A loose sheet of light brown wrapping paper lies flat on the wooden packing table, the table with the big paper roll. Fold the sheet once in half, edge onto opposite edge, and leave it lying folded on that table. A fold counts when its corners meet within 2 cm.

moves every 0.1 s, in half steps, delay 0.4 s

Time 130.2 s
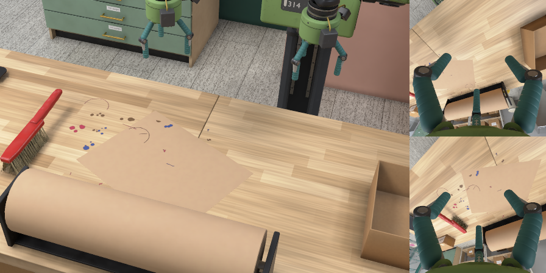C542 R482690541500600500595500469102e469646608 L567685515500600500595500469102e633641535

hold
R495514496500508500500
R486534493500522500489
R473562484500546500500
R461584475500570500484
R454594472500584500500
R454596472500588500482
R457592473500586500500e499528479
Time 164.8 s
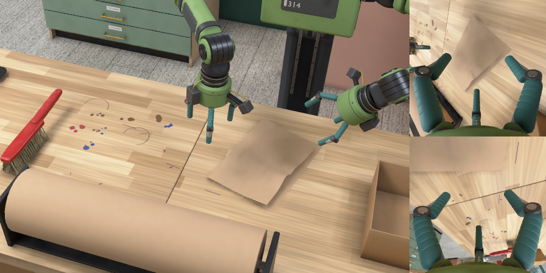C542 R508724513496600502496502400102e489654577 L581720511445576534578533553102e668674533

hold
hold
L475514495499498498495
L448530488498496497481
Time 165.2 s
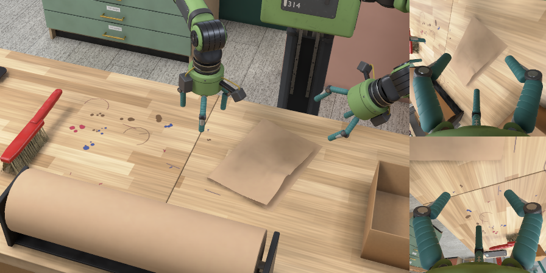C542 R505720515496600502496502400102e488652579 L583717509445576534579532553102e668672534

L413552479497492492500
L396564474496488490483
L400564474495488492500
L415556478496488493491
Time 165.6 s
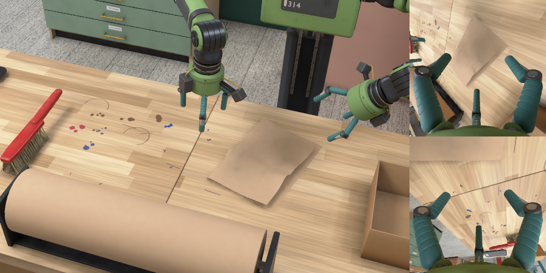C542 R506720515496600502495502400102e488652579 L580718509446577534578532553091e666672533

L432550482495490496500
L438548485495492496497
L448558486496494498500
L455566486e445526495
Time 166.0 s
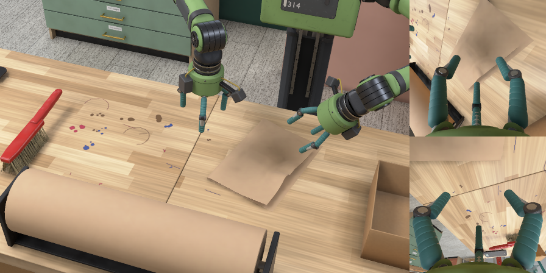C542 R505721514496600502496502400102e488652579 L564729504448580529577529557066e651676528

L469568489499496498500e456530497
L481562493e472528501
L492550495e481526500
L499538498
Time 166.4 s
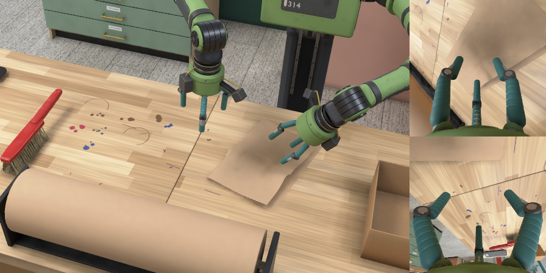C542 R505720515496600502496502400102e488652579 L554738502448582526575529559063e641680526

hold
L500510500
L502504499
L503504498
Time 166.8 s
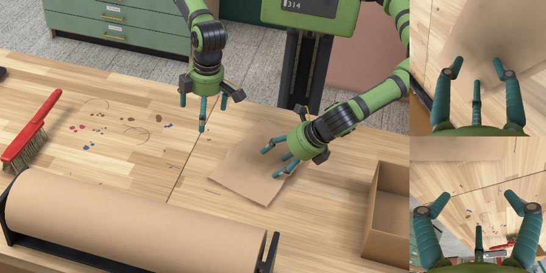C542 R506720515496600502496502400102e488652579 L552747501449582525575528560063e637684526

L507504496
L512504492
L515504490
L520504487
L521504484
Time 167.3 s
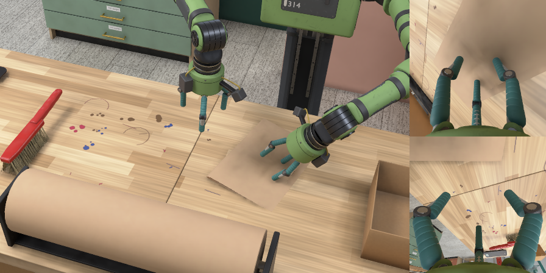C542 R506720515496600502496502400102e488652579 L552748501448582525574529560063e637685527

L523504483
L517504489
hold
hold
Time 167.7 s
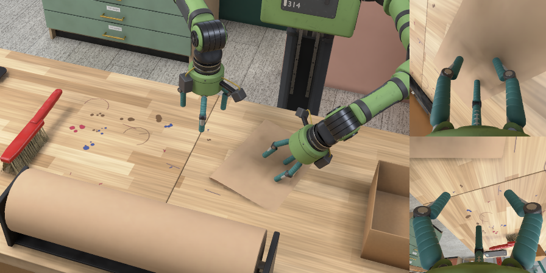C542 R506720515496600502496502400102e488652579 L554748500448582525574529560063e638685527

hold
L503494498
L506478498
L515450498
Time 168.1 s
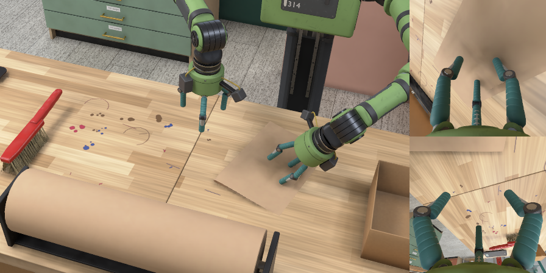C542 R506720515496600502496502400102e488652579 L556748498448582525574529560063e639685527

L527422497500500500518
L549408499
L567410505500502500528e568450506
L571430511e572460513
L562454515e561468513
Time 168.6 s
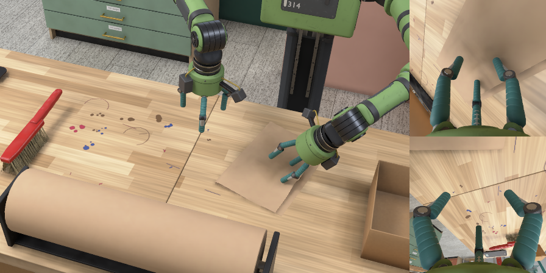C542 R506721514496600502496502400102e488652579 L558743498448582525574529560063e642682527

L538478511
L518490505
hold
hold
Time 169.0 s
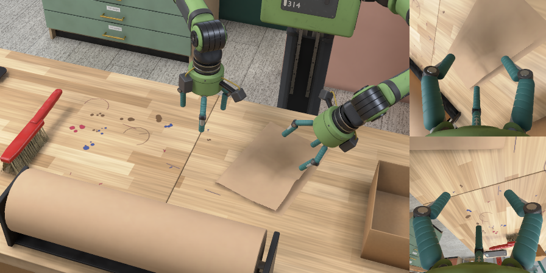C542 R506720515496600502496502400102e488652579 L568729498449582524575529560091e653675528

R518500491500508493496e509498492
R538498481499516484492
R553498468499524477500
R557500459497528473497
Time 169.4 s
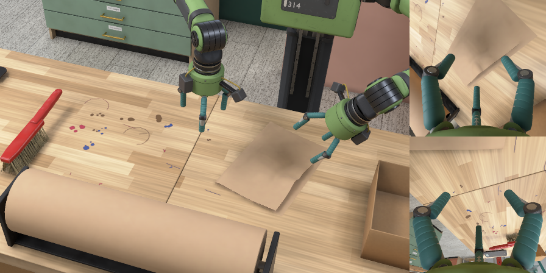C542 R506720515496600502496502400102e488652579 L572727500449582525575529560091e655674529

R559504455497532469500
R561508451496534467500
R562510453496534467500
R562512453497534469495
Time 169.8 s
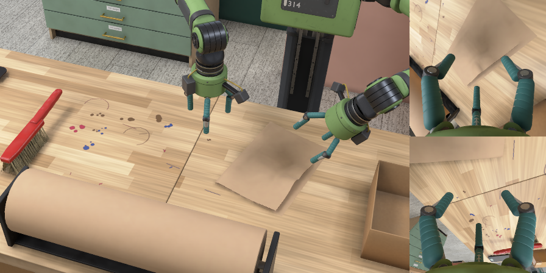C542 R511720511505600502487503401092e491654576 L572727500449582525575529560091e655673529

R559514455497532469500
R559516455497532469500
R559518455497532469500
R559518455497532469496
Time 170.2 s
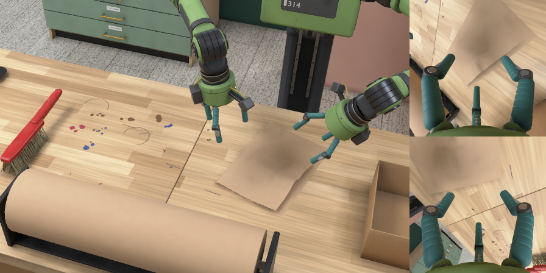C542 R521721503523597497469505405088e494659572 L572727499449582525575529560091e655673529

R560520457495532470500
R559522458495532470500
R559524458495532470500
R559526458497532469495
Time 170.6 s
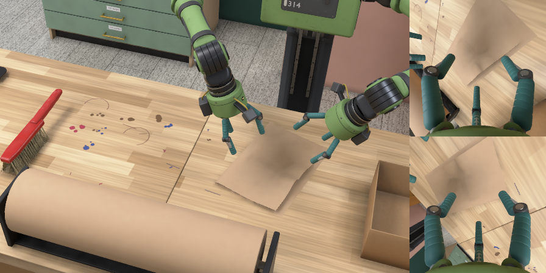C542 R532724496539592490453511412084e496665569 L572727499449582525575529560091e655673529

R557528456496532467500
R556532457496532467500
R551534460497532469500
R545536466496530472497e506540501
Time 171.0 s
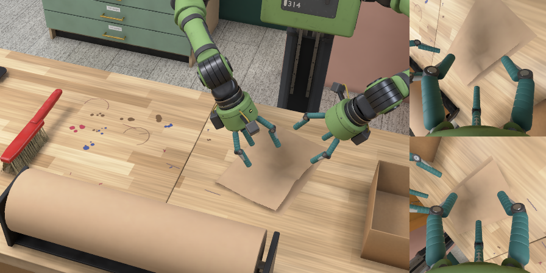C542 R541728489551584480440518422079e498672568 L572727499449582525575529560091e655673529

R538538471496530472500e503542501
R529540474496528474500e501542502
R523542480496522479500
R516542485499514487500
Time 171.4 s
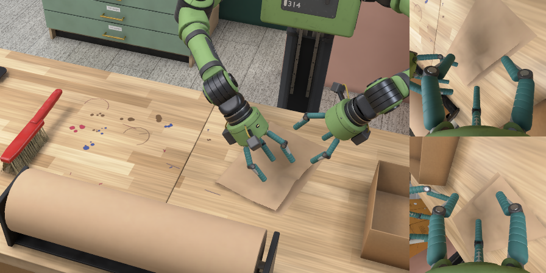C542 R551733482561573468431529434075e500679567 L572727499449582525575529560091e655673529

R512542490
R509540492
R507534496499502498500
R503526498
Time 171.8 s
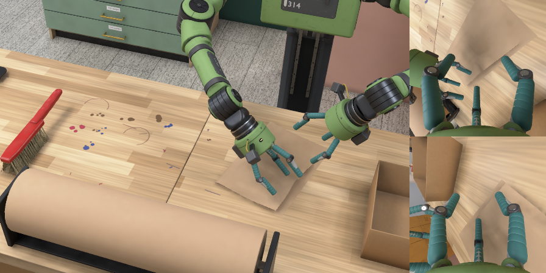C542 R556740478565563457426538444074e501686567 L572727499449582525575529560091e655673529

R502516499
R500508500500500500500
hold
hold
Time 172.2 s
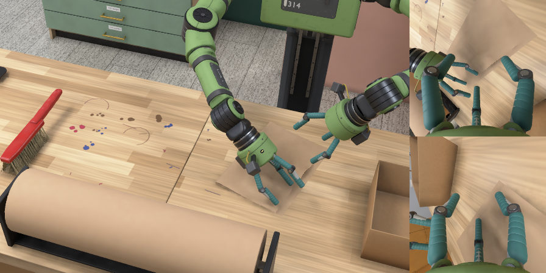C542 R557746476565562456426539445074e504691567 L572727499449582525575529560091e655673529

hold
hold
R500494500
R498478501
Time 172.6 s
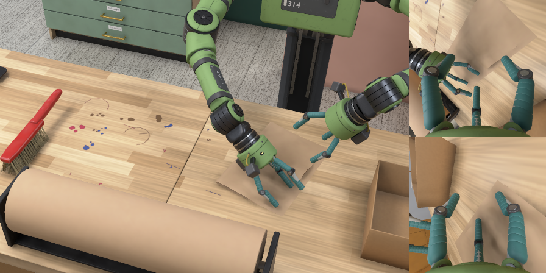C542 R557747476566561455426540446074e504692567 L572727500449582525575529560091e655673529

R491448508
R483420518500500500513
R469402537
R458402553500500500526
R447414569
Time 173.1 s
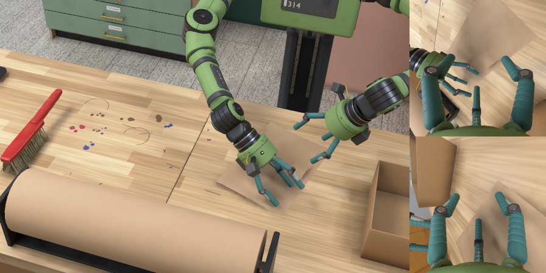C542 R557744476565561456426539446074e502689567 L572728499449582525575529560091e655674529

R439430579
R437450580
R440468574
R460482552
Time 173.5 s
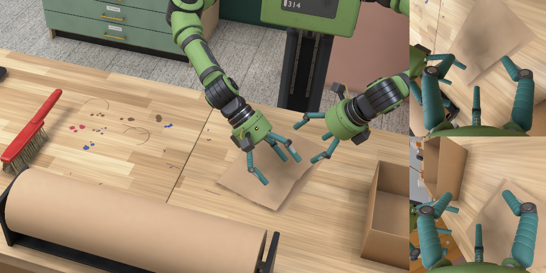C542 R551728484565561455426539446102e490677573 L572727499449582525575529560091e655674529

hold
hold
R500502500
hold
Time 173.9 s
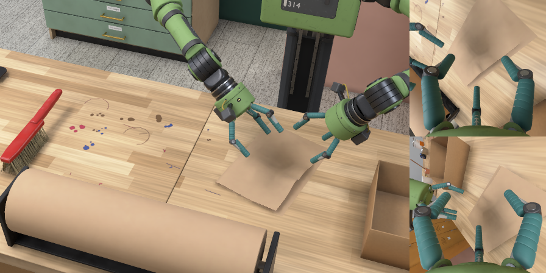C542 R541721496565561455426539446102e477671584 L572727500449582525575529560091e655674529

hold
R506510513e498492504 L500496500507490500497
R517522527500498500494 L501492497517480501494
R532546546 L501490497524472501500
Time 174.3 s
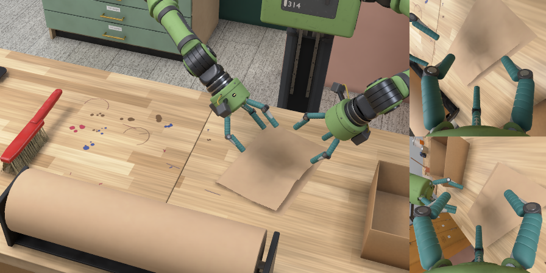C542 R541721497565561455426539446102e476670585 L572728499449582525575529560091e655674529

R542564559500500500491 L501490497524468501496
R544582565 L499490498524468501500
R543588563 L497490499524468501496
R534586549 L496492500526468500500
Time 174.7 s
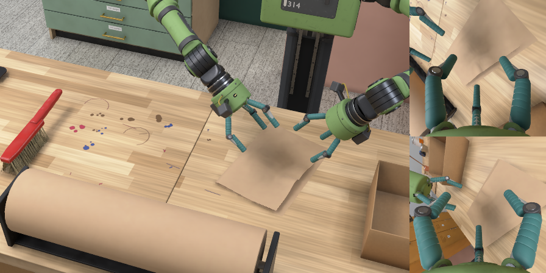C542 R543724501566561456426539445096e476670586 L572727499446580526569524568085e656674529

R525580532 L496496500528468499494
R512564516 L497500502529466501500
R504548507 L496504505531464499494
R499526503 L495510508532462501500
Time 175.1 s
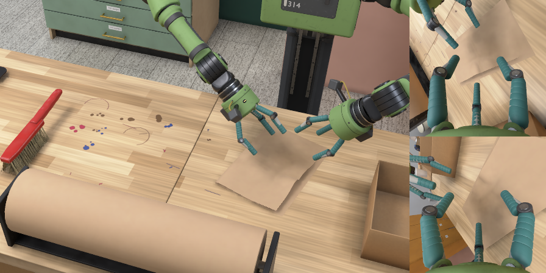C542 R550738511565561455426539446092e475672587 L571725499441576527555514582077e657674529

R499512503500498500500 L494512509531462499494
R493506507501492502500 L494518509529464501500
R484506512501486502500 L492520510529464501495
R474506522501480502500 L492524510527466502500
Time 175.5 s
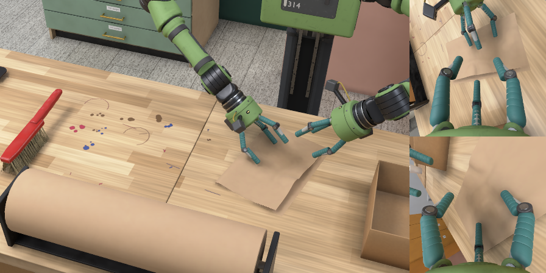C542 R551746513565561455426539445092e476677586 L571725500436571527537498593065e659676530

R465506527500474500500 L490524511526468500497
R458506534500470500500 L490524511523472499500e509506504
R454506536502466499500 L488526510522476500500e508504505
R453506537503464501500 L487526509517478501500
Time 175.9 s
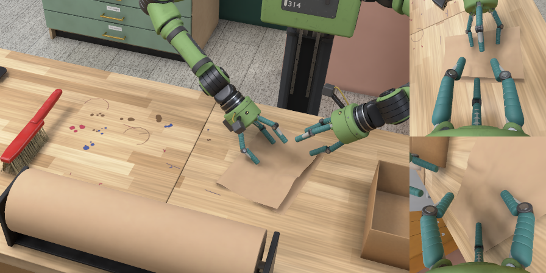C542 R550746514568561459429539441092e474681588 L569728501430567525517482597054e662678531

R454504539503464501500 L484524505514480500496
R457504537500466500500 L483526506512484500500
R459504536500468500500 L481528507512486500500
R463504531500472500500 L477528508510488501500
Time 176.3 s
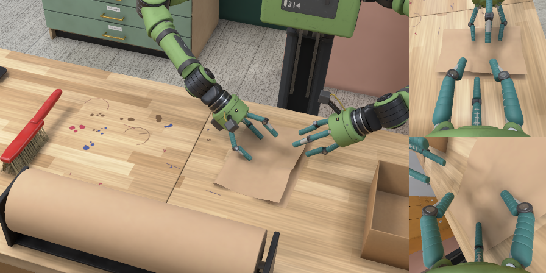C542 R543747520574561472441539429092e471687593 L568732503426564522502470595051e664679532

R468504525501476502500 L478528507510490501500
R479504516 L483520504
R489504509502492499500
hold
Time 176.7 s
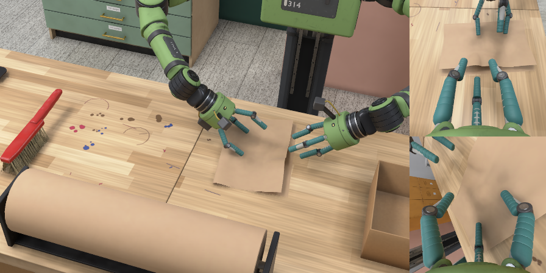C542 R537747525578561486455539420092e470689595 L565737504424562520493463593047e663681531

hold
hold
L497502499499500498500
L486512490500500496500
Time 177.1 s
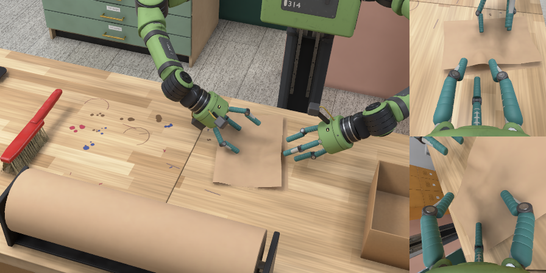C542 R534747527579561491460539417092e470689596 L563739505423561519491460591047e661682531

L472522482497500492500
L462526474498500489500
L458524475496500490500
L461516475
L463512476500498496500
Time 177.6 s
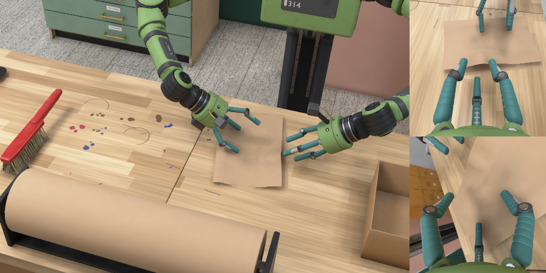C542 R534747527579561491460539417092e470689596 L562740504424562519491461592047e659683530

L472506471
L479502464
L487498461
L491498463498500501494
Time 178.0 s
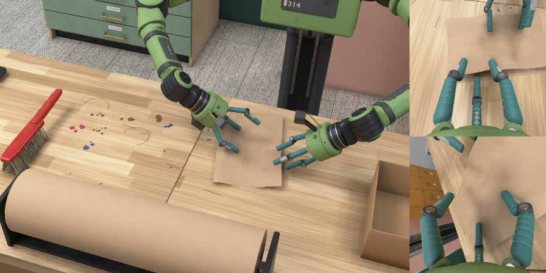C542 R534747527579561491460539417092e470689596 L555744500427566518489463592047e650684528

L493496474499500503500
L494496483502500506486
L495496492502500511500
L494498494503500512493
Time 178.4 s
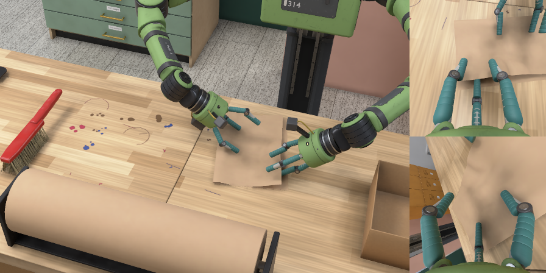C542 R534747527579561491460539417092e470689596 L552744495428567518488462592047e643685527

L498500497502500511500
L500502496502500511492
L501504497502500511500e506526506
L502506499
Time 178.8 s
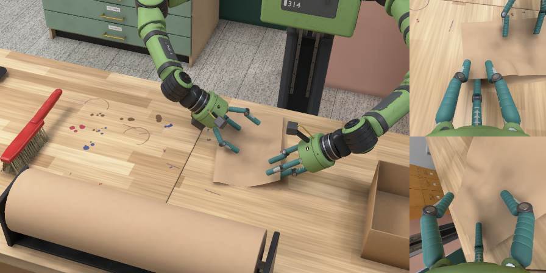C542 R534747527579561491460539417092e470689596 L551743492425564519490461592030e642688527

L502506499502500506500
hold
hold
hold
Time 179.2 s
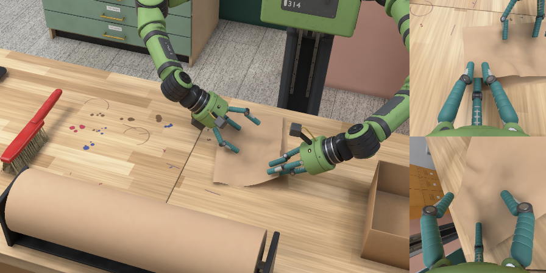C542 R534747527579561491460539417092e470689596 L550744491421559519492460591018e643692528

hold
L500502500500500500490
L502506499
L504512500500500500483
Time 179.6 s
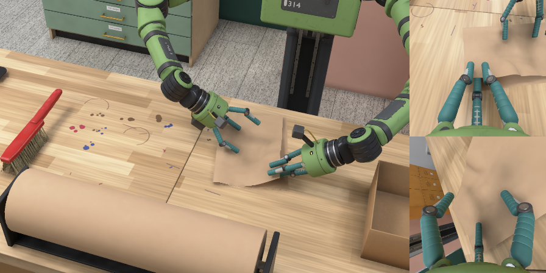C542 R534747527579561491460539417092e470689596 L551744491420557520493459591018e643693528

L504512500
L503510498
hold
hold
hold
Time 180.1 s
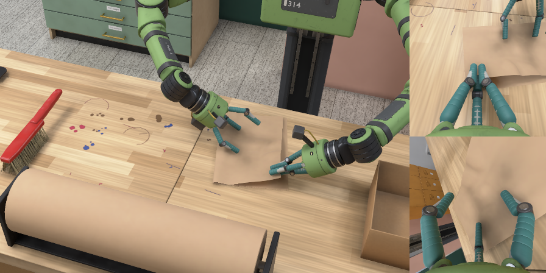C542 R534747527579561491460539417092e470689596 L551745491420557520493459591004e643693529

hold
hold
hold
hold
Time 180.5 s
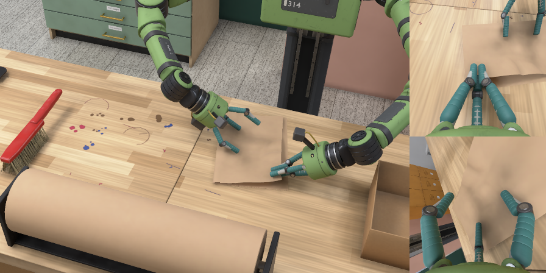C542 R534747527579561491460539417092e470689596 L551746491420557520493459591004e643694529

hold
L496492498500500500515
L493482500500500500531
L491476501
L490478504500500500525
L494486502
L497492502
L503500501501500497500
L507506500500500496500
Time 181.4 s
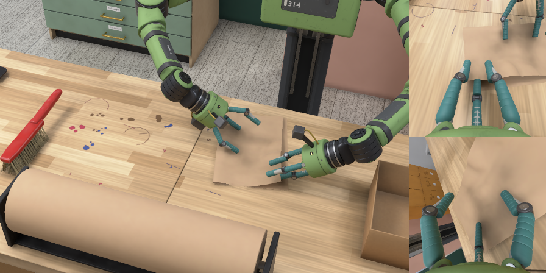C542 R534747527579561491460539417092e470689596 L550743491420557520493459591038e643692528

L511512498499500491500
L511514498498500489500
L509510499
hold
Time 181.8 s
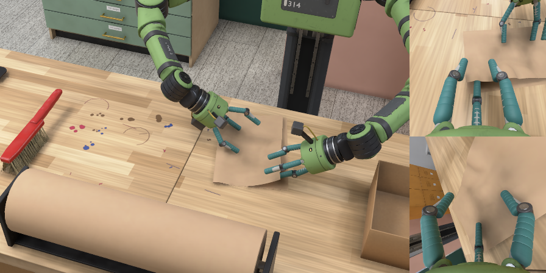C542 R534747527579561491460539417092e470689596 L550742492421557520493459591046e643691528

L502502499
hold
hold
hold
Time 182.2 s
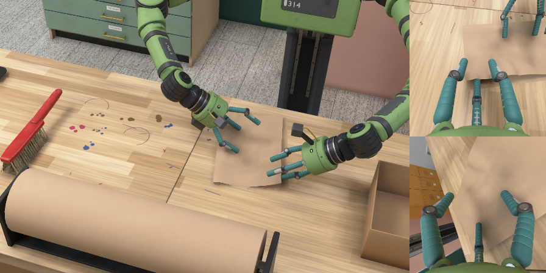C542 R534747527579561491460539417092e470689596 L552744491423561519491460591046e644690528

hold
hold
L498502501
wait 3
L513498499
R498502501 L528494496
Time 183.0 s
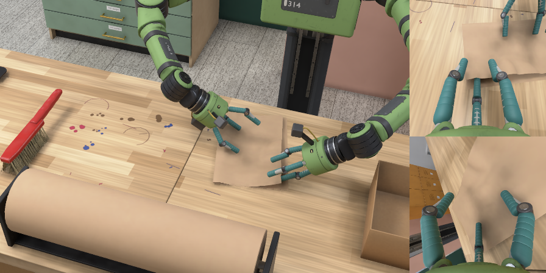C542 R534747527579561491460539417092e470689596 L552744491424562519491460591046e644690528

R498490501 L544480495
R498472501 L550464497500498500521
R488440500 L539432506498494494500
R475410502500500500510 L529406515497488488540
R456394505 L517390523496484483500
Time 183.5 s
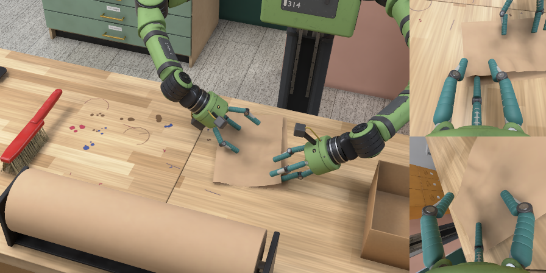C542 R534746527579561491460539417092e470689596 L556743491424562519491460591046e647690528

R442394509 L513392527498482482519
R427408509e482454528 L506414525498484485500
R422426507 L503436519499488487500
R442454506 L501466509
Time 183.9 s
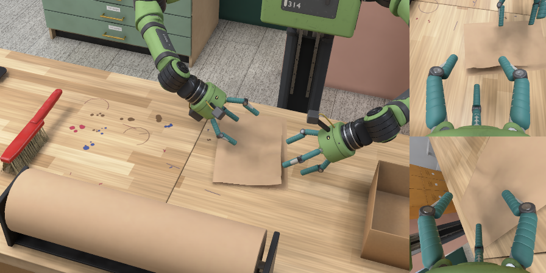C542 R531734527579561491460539417102e468684598 L561730493426566514484462591086e656680529

L500484504
hold
L500500500500500500500
hold
